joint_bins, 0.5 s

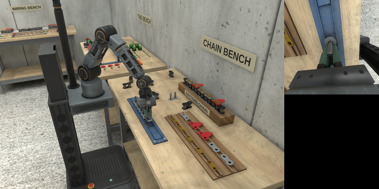R joints 54 30 110 -18 30 -129, 316 -396 63, 0 -25 -97, -100 0 0, 11. Torso joints 539. Base. Camera -35 -1404 770, 27 84 -47, 95 -32 -4

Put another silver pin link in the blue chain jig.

128 134 129 124 121 132 0 128 128 128 128
